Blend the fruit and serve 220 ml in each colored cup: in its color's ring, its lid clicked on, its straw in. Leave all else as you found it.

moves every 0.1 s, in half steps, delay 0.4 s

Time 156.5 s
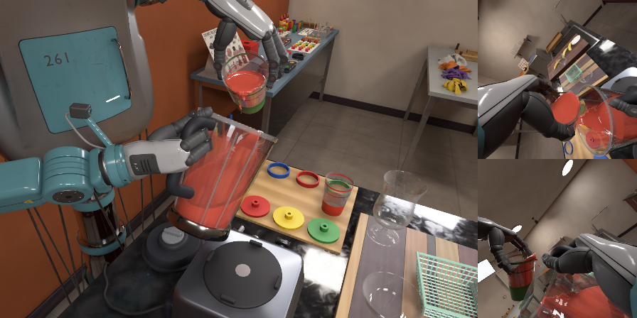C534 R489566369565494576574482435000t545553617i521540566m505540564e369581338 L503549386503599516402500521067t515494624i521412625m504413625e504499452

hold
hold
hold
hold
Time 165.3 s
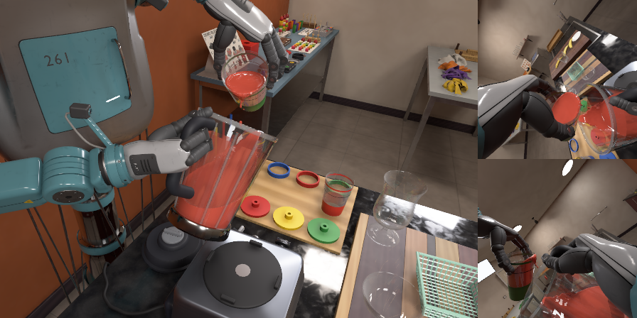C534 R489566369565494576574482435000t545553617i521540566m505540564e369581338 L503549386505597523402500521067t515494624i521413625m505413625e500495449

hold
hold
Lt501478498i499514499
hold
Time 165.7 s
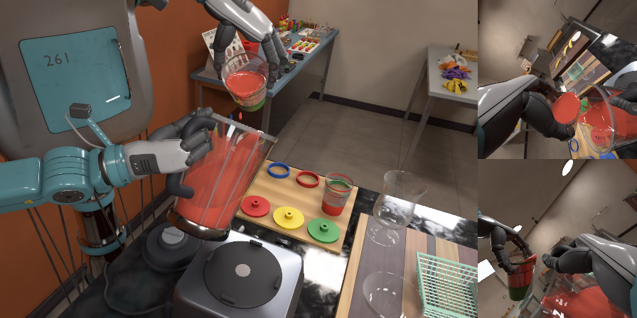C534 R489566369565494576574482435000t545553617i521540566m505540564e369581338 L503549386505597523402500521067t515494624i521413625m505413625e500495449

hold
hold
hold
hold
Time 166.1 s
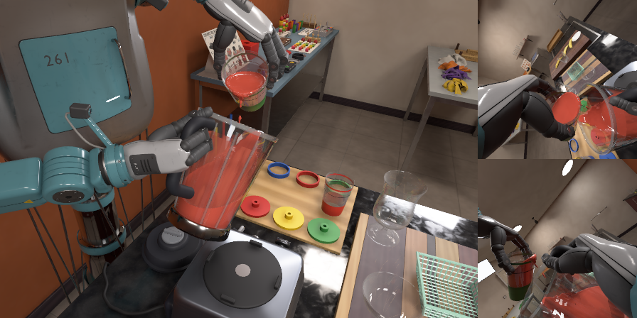C534 R489566369565494576574482435000t545553617i521540566m505540564e369581338 L503549386505597523402500521067t515494624i521412625m505413625e500495449

hold
hold
hold
hold
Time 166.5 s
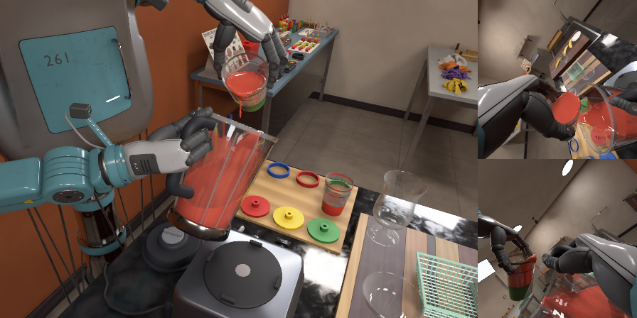C534 R489566369565494576574482435000t545553617i521540566m505540564e369581338 L503549386505597523402500521066t515494624i521413625m505413625e500495449

hold
hold
hold
hold
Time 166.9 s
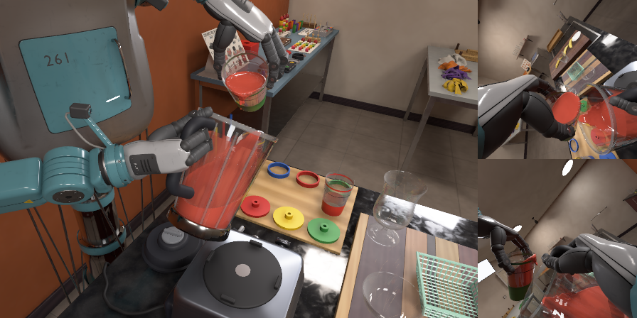C534 R489566369565494576574482435000t545553617i521540566m505540564e369581338 L503549386505597523402500521066t515494624i521413625m505413625e500495449

hold
hold
hold
hold
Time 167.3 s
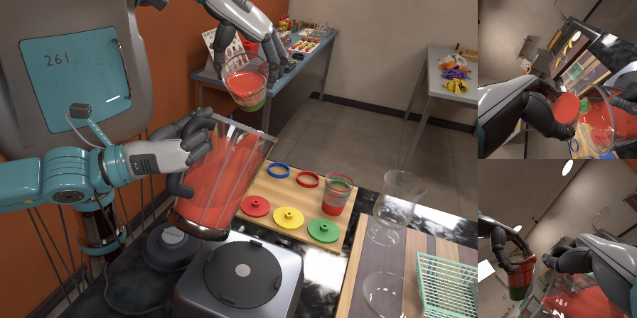C534 R489566369565494576574482435000t545553617i521540566m505540564e369581338 L503549386505597523402500521066t515494624i521413625m505413625e500495449

hold
L498498500502500500500
L498498500506500499500e489486493
L496498500506500497500e485480491
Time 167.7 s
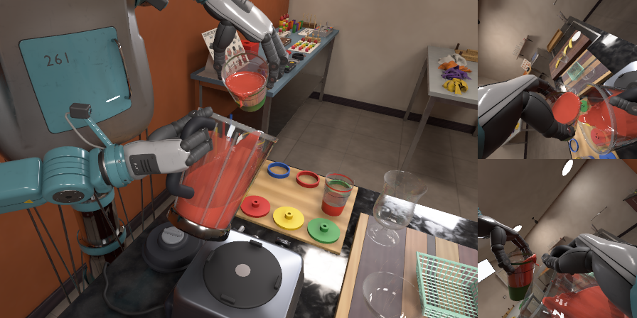C534 R489566369565494576574482435000t545553617i521540566m505540564e369581338 L503549386505597523402500521066t515494624i521413625m505413625e500495449

L496496500506500497500e487484493
Le492492497
hold
hold
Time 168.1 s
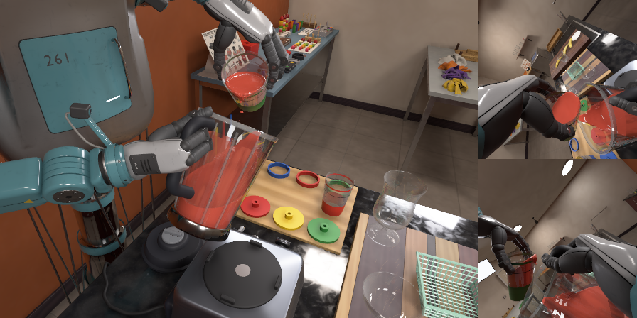C534 R489566369565494576574482435000t545553617i521540566m505540564e369580338 L503550386505597525402500522066t515494624i521413625m505413625e499494448

Lt502479499m499507500
hold
hold
hold
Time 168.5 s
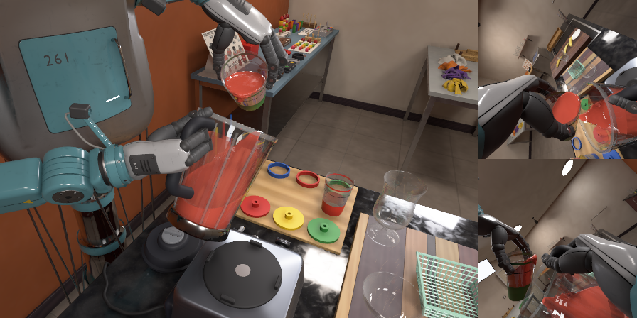C534 R489567369565494576574482435000t545553617i521540566m505540564e369581338 L503550386506596527402500522066t515494624i521413625m505413625e498492447

hold
Lt499478498
hold
L498496502496500500500
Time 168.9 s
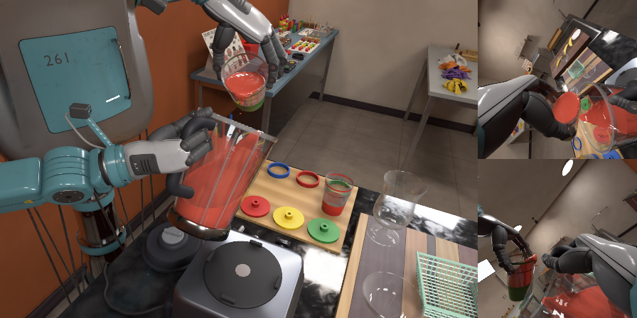C534 R489566369565494576574482435000t545553617i521540566m505540564e369581338 L503550386506596527402500522067t516494625i521412625m504413626e498492447

L498496502492500501500
L498496504486500503500
L498496504482500504500
L501496506480500504500
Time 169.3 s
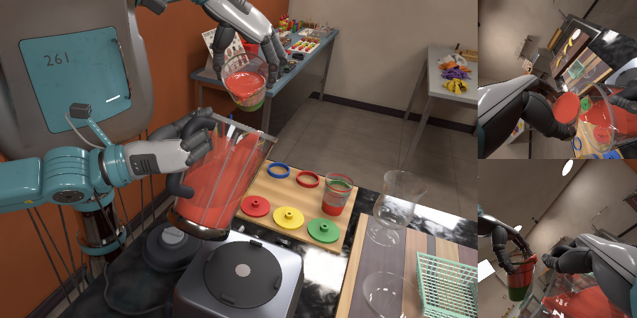C534 R489566369565494576574482435000t545553617i521540566m505540564e369581338 L503550386506596527402500522066t516494624i521412625m504413626e498492447

L499498506480500504500
L498498504484500503500
L498496502490500503500
hold
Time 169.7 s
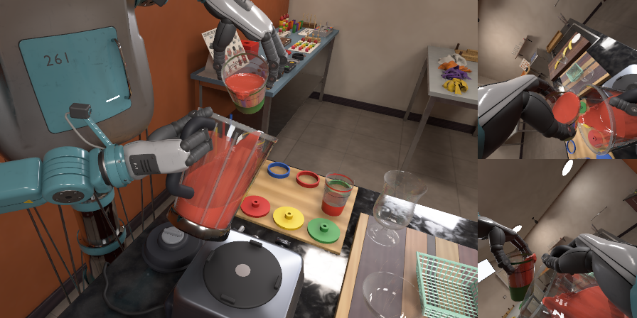C534 R489566369565494576574482435000t545553617i521540566m505540564e369581338 L503549386504599516402500522066t516494624i521412625m504413626e501492454

hold
L498498500500500500500t499479498m501507499
hold
hold
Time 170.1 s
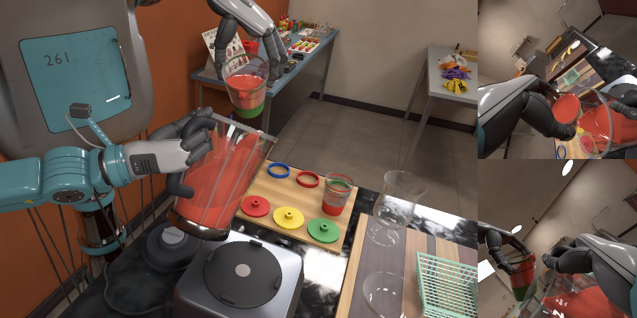C534 R489566369565494576574482435000t545553617i521540566m505540564e369581338 L503549386501600506402500522066t515494624i521412625m504413626e503493457

hold
hold
hold
hold
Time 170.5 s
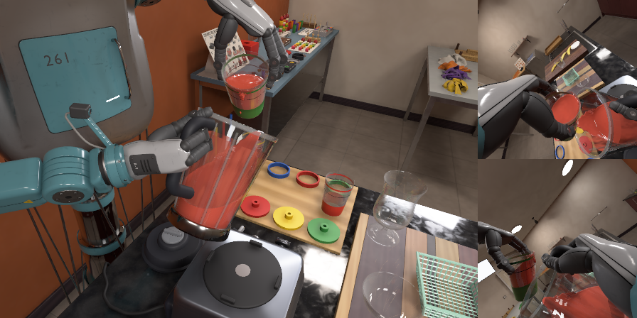C534 R489566369565494576574482435000t545553617i521540566m505540564e369581338 L503549386501600505402500522067t514494624i521413625m504413626e503493457

hold
hold
hold
hold
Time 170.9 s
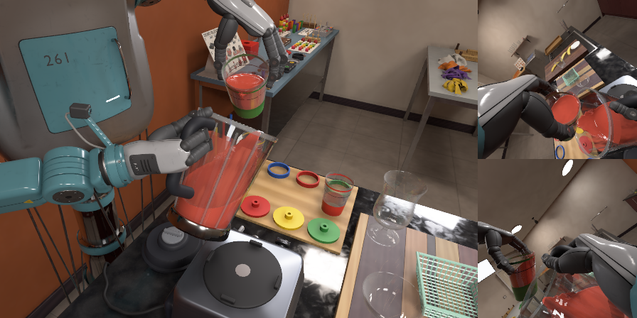C534 R489566369565494576574482435000t545553617i521540566m505540564e369581338 L503549386501600505402500522067t514494624i521413625m504413626e503493457

hold
hold
hold
hold
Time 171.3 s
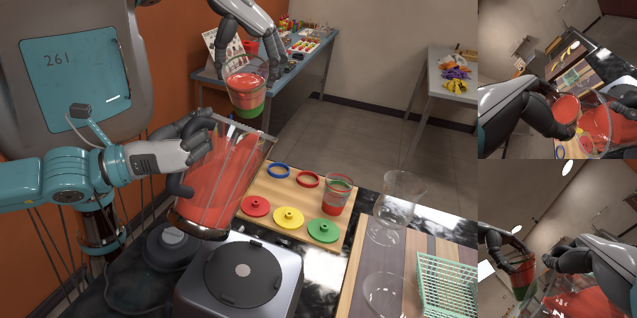C534 R489566369565494576574482435000t545553617i521540566m505540564e369581338 L503549386501600505402500522067t514494624i521413625m504413626e503493457

hold
L498498502498500500500
L498498502494500501500
L498496504488500503500t501478499
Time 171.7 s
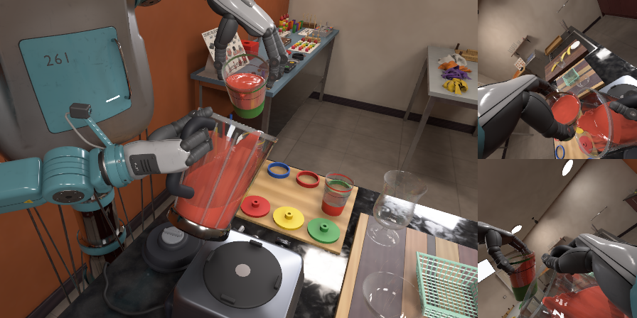C534 R489566369565494576574482435000t545553617i521540566m505540564e369581338 L503549386501600505402500522067t514494624i521413625m504413626e503493457

L501496506484500503500
L503498512480500504500
L505498516476500506500
L510496519472500506500
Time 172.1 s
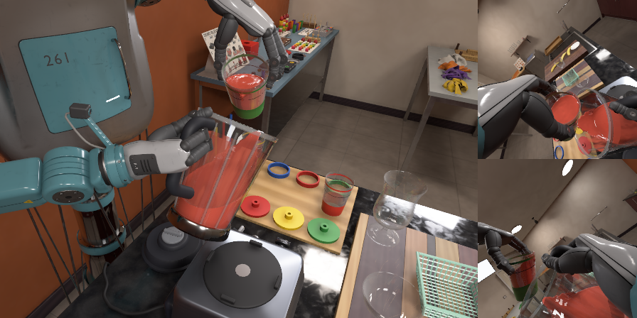C534 R489566369565494576574482435000t545553617i521540566m505540564e369581338 L503550386501600503402500522067t514494624i521413625m504413626e504493458

L512496521470500507500
L514496525470500507500e516520571
L514496527470500507500e513522573
L514496527472500506500e510526571
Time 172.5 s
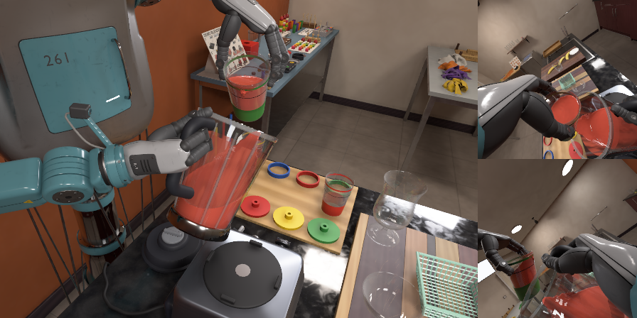C534 R489566369565494576574482435000t545553617i521540566m505540564e369581338 L504549387497599489402500522067t514494625i521413625m504413626e507495467

L512496525474500506500t502478498m500508498
L512498521478500504500
L510498519482500504500
L507498513488500503500
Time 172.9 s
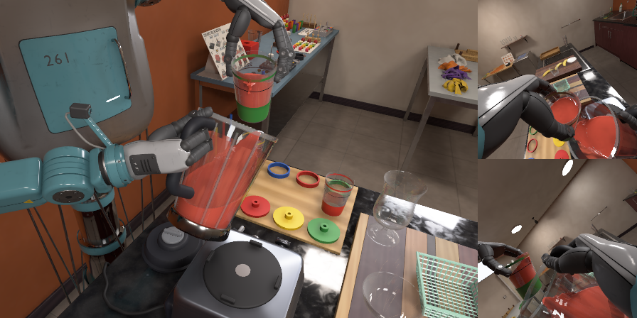C534 R489566369565494576574482435000t545553617i521540566m505540564e369581338 L507549391493594467402500522067t514494625i521413625m504413626e511500482

L503498508492500503500
L500498504
hold
hold
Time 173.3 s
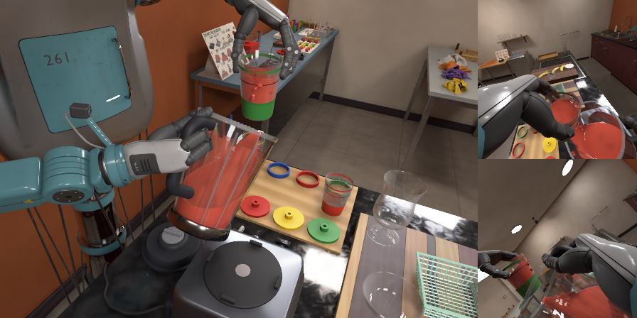C534 R489566369565494576574482435000t545553617i521540566m505540564e369580338 L510549395489587452402500522066t514494624i521413625m504413625e512506494

hold
hold
hold
hold
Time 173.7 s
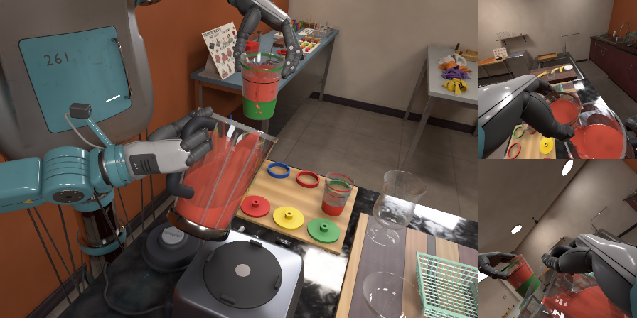C534 R489566369565494576574482435000t545553617i521540566m505540564e369580338 L511549396488585449402500522066t514494624i521413625m504413625e512508497

hold
Lt503478498
hold
hold
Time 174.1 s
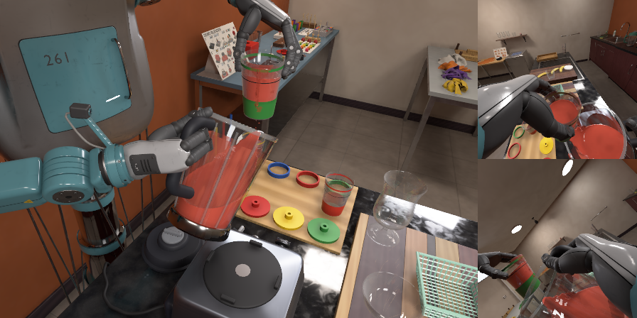C534 R489566369565494576574482435000t545553617i521540566m505540564e369580338 L511549396488585449402500522066t514494624i521413625m504413625e512508497

hold
hold
hold
hold
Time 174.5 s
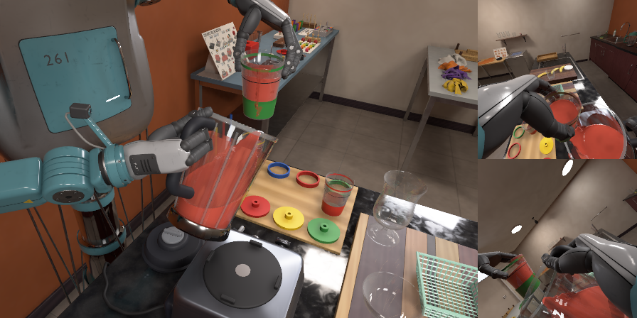C534 R489566369565494576574482435000t545553617i521540566m505540564e369580338 L511549396488585449402500522066t515494624i521413625m504413625e512508497

hold
hold
hold
L516498527
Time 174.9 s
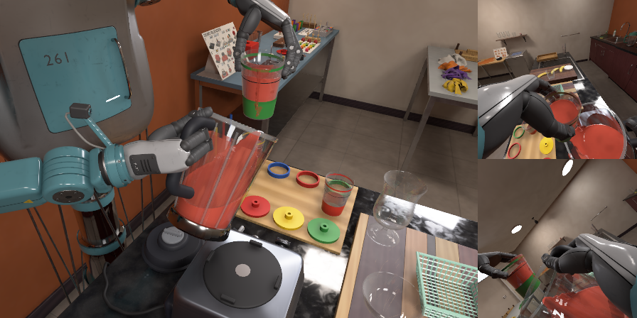C534 R489566369565494576574482435000t545553617i521540566m505540564e369580338 L511549396488585449402500522066t515494624i521413625m504413625e512508497

L536502549
L550514562498496500500
L556526561498492500500
L557540553500490498500
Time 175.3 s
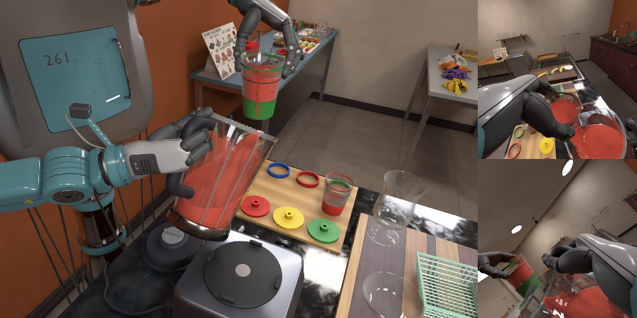C534 R489566369565494576574482435000t545553617i521540566m505540564e369580338 L511549396488585449402500522066t515494624i521413625m504413625e512509499

L554548543498488498500e485526539
L554552539498486500500
L554552541498486500500
L554554543498486500500
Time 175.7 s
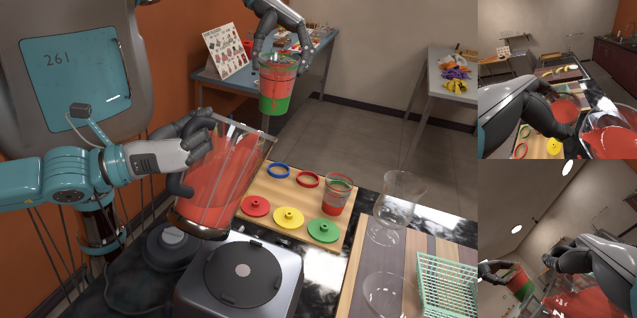C534 R489566370565494576574482435000t545553617i521540566m505540564e369580338 L522553409490585447402500518066t515494624i521413625m504413625e509516513

L554554541498486498500
L554554539498486498500t501479498
L552554540498486500500
L554554541500486500500
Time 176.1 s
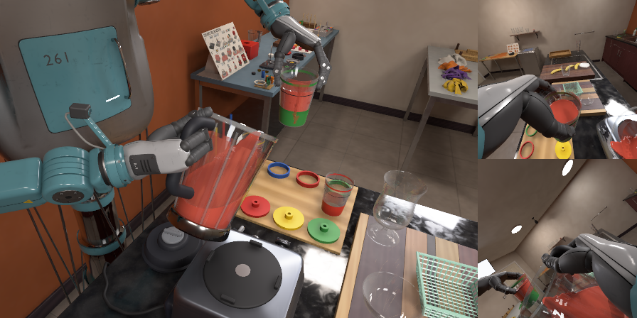C534 R489566369565494576574482435000t545553617i521540566m505540564e369580338 L533563416495584446400500510066t515494624i521413625m504413625e507520518

L554552541500486500500
L554552541498486498500
L554552539498486498500
L554554539498486500500
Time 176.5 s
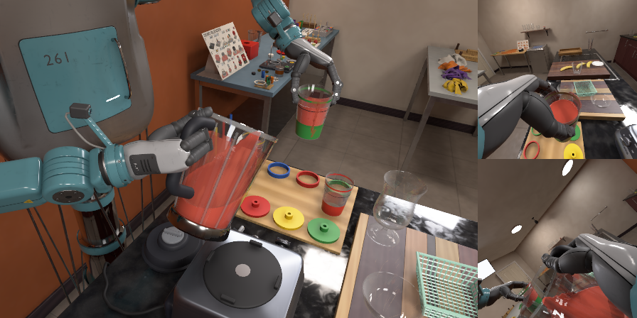C534 R489566369565494576574482435000t545553617i521540566m505540564e369580338 L545576425501583444400500499066t515494624i521413625m504413625e504525522

L552554540498486500500e507506489
L552554542498486498500
L554550539498486498500
L554554541498486500500
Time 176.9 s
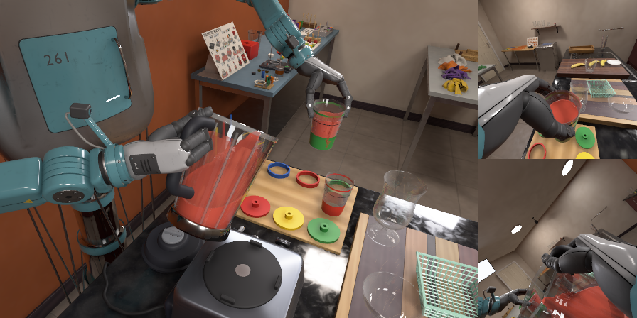C534 R489566369565494576574482435000t545553617i521540566m505540564e369580338 L558588433507583444401501489066t515494624i521413625m504413625e504528523

L554552539498486500500
L550558538500486498500
L543564532500488498500
L532572525498490500500
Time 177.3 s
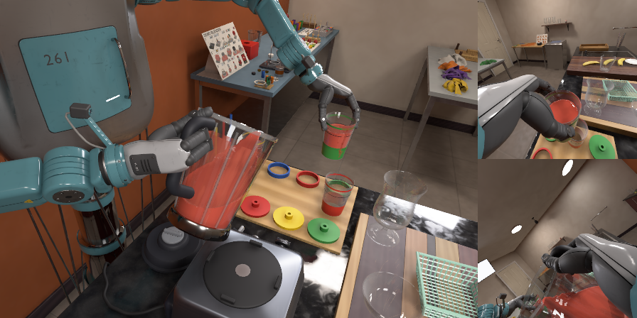C534 R489566369565494576574482435000t545553617i521540566m505540564e369580338 L570600442512582444402500479066t515494624i521413625m504413625e506530520

L522574518498492500500e511540461
L511568511e505542467
L502554504e498542478
L498530502e497530490
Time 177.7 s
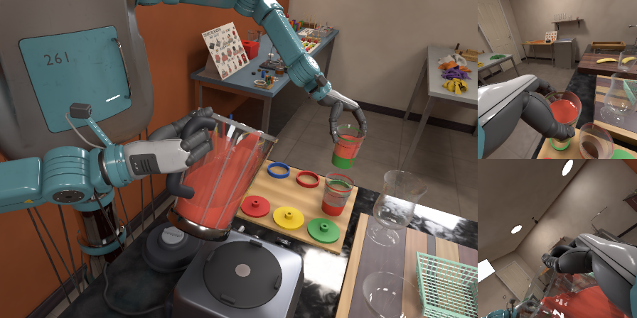C534 R489566369565494576574482435000t545553617i521540566m505540564e369580338 L581614449518581444405500470066t515494624i521413625m504413625e508536514

hold
hold
hold
hold
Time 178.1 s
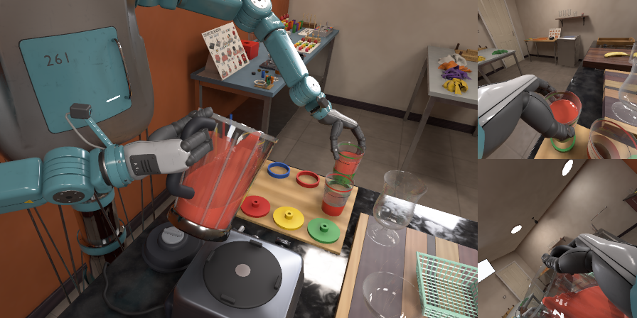C534 R489567369565494576574482435000t545553617i521540566m505540564e369580338 L585629452519581444406499467066t515494624i521413625m504413625e509545507

hold
L500518504
L500540504
L498546504e489546485
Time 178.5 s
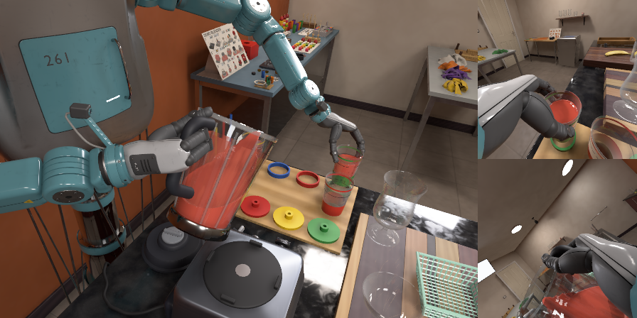C534 R489566369565494576574482435000t545553617i521540566m505540564e369581338 L585630452519581444406500467066t515494624i521413625m504413625e509547507

L498536502e487542489
L498520504
hold
L498500502
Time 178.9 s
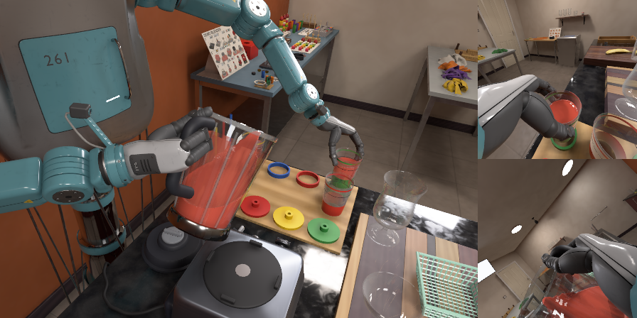C534 R489566369565494576574482435000t545553617i521540566m505540564e369580338 L585636452519581444406500467066t515494624i521413625m504413625e508553504

Lt500478499i501514500m499507500
Lt500482499i500511500m500505500
Lt500493500i500504500m500502500
Lt500501500i499500500m501500500
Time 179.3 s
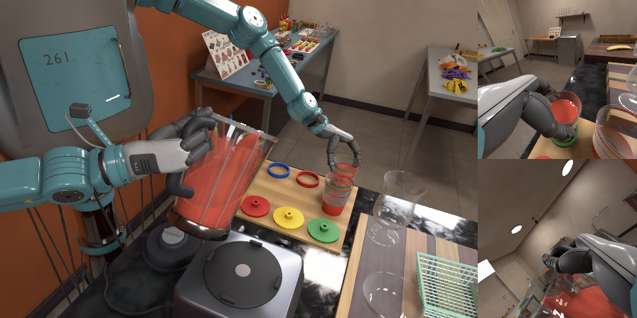C534 R488566369565494576574482435000t545553617i521540566m505540564e369580338 L585639452519581444406500467066t515494624i521413625m504413625e507556503

Lt500501500i499499500m500499500
Lt500501500i500498500m500498500
Lt500501500i500497500m500497500
Lt500504500i500495500m500495500
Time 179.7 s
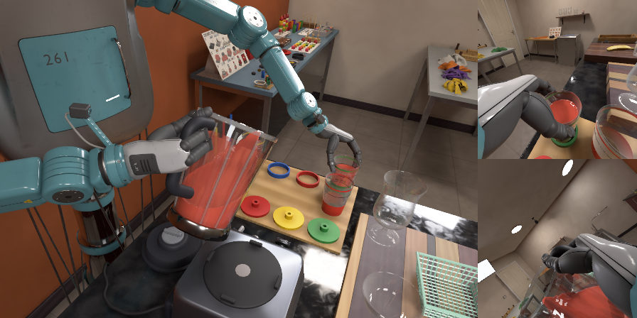C534 R488566369565494576574482435000t545553617i521540566m505540564e369580338 L585639452519581444406500467067t515495624i521413625m504413625e507556503

Lt500507500i500493500m500493500
L498500500t500505500m500494500
hold
hold
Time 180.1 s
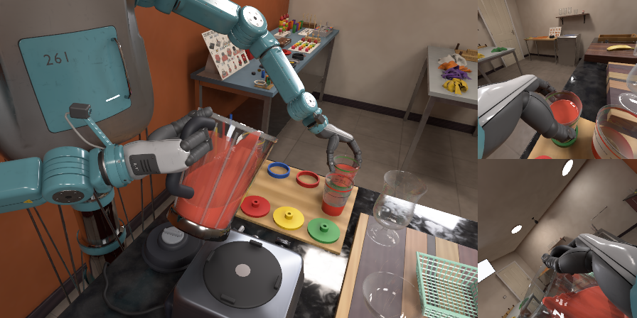C534 R489566369565494576574482435000t545553617i521540566m505540564e369580338 L585639452519581444406500467072t515498624i521411625m504411625e507556503

hold
hold
hold
L500498500
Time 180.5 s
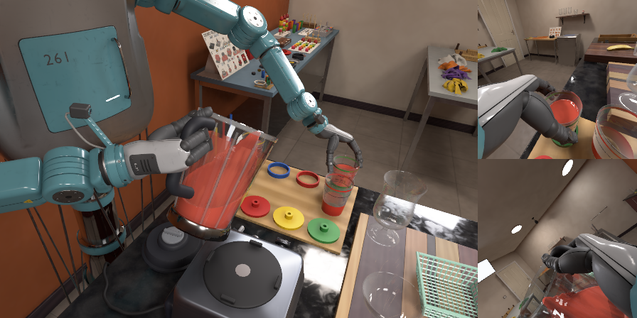C534 R489566369565494576574482435000t545553617i521540566m505540564e369580338 L585639452519581444406500467085t515503624i521404625m504404625e507556503

hold
L500498500
hold
hold
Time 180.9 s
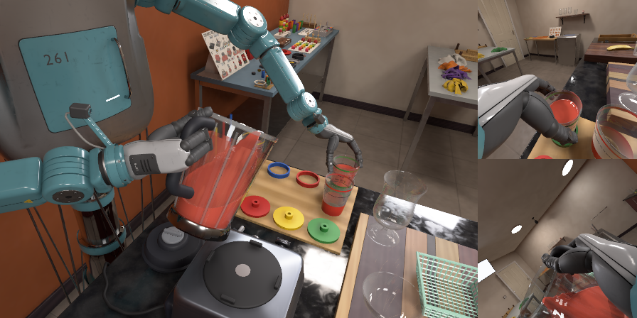C534 R489566369565494576574482435000t545553617i521540566m505540564e369580338 L585639452519581444406500467085t515503624i521404625m504404625e507556503

hold
hold
hold
hold
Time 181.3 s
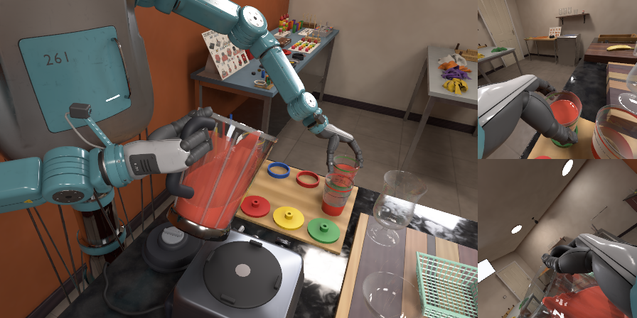C534 R489566369565494576574482435000t545553617i521540566m505540564e369580338 L585639452519581444406500467085t515503624i521404625m504404625e507556503

hold
L500462500i500499500m500498500
L500424500t500503500i500496500m500496500e506452540
L498402502m500496500e502440550
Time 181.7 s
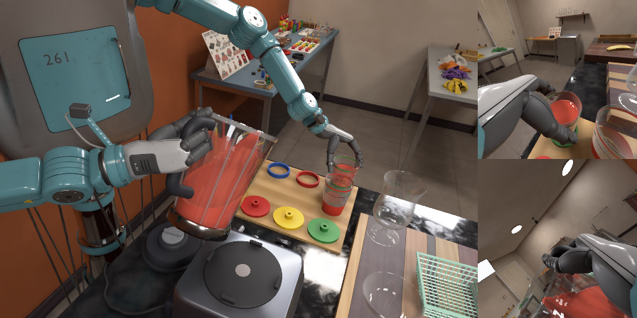C534 R489566369565494576574482435000t545553617i521540566m505540564e369580338 L585639452519581444406500467085t515503624i521404625m504404625e507556503

L498394502e500436546
L498390500e496438543
L494396501500502500500e493446539
Re503490490 L476426504500514500500
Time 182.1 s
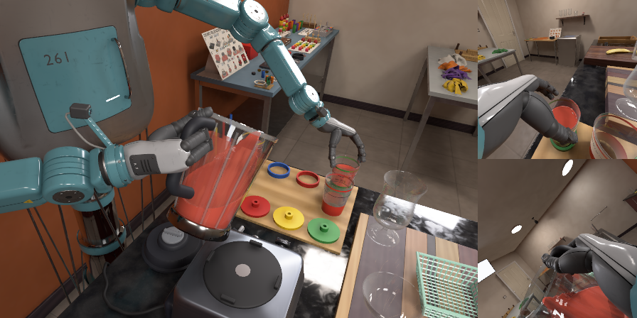C534 R489566369565494576574482435000t545553617i521540566m505540564e369580338 L585629452520581444406500467089t515505624i521401625m504401625e507547510

Re503486488 L459460508500528500500
Re502492496 L449482509498534500500
Re500502502 L443496509498538500500
Re500500500 L441500509498538502500
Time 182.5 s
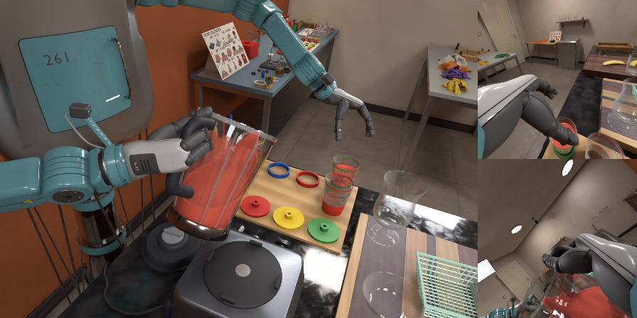C534 R489567369565494576574482435000t545553617i521540566m505540564e369580337 L584607452519581444405500468092t515506624i521400625m504400625e506536519

Re500502500 L441500509500538502500
Re500502500 L448498507500534500500
Re500500502 L454500506498528500500
Re500500502 L458500506498526500500
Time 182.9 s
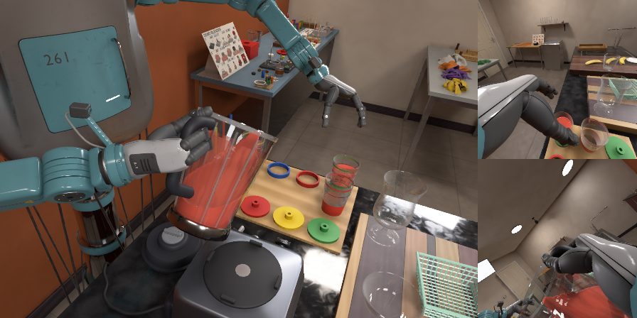C534 R489566369565494576574482435000t545553617i521540566m505540564e369579336 L574603453506581441401500490092t515506624i521400625m504400625e501533526

Re500500500 L458500506500526500500
Re500502500 L458502506500528500500
Re500500500 L454500506500528500500
Re500500500 L448498505500532500500
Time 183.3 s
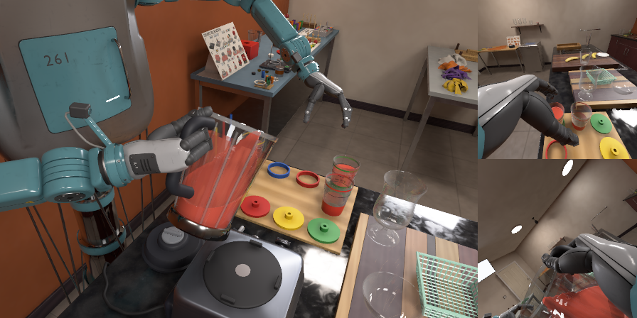C534 R489566369565494576574482435000t545553617i521540566m505540564e369579336 L561603455490580441401499516092t515506624i521400625m504400625e497531532

Re500500500 L442498505500538502500
Re500502502 L440498505498540500500
Re500500502 L440498507498540500500
Re500500500 L438498507498540500500
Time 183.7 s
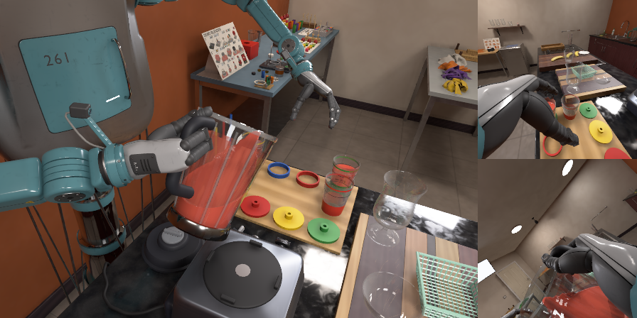C534 R489566369565494576574482435000t545553617i521540566m505540564e369579336 L553604456480580444406500533092t515506624i521400625m504400625e494531535

Re502500500 L440498505500538500500
Re500502502 L440500505500538500500
Re500502502 L440500505498538502500
Re500500500 L438500507498538502500
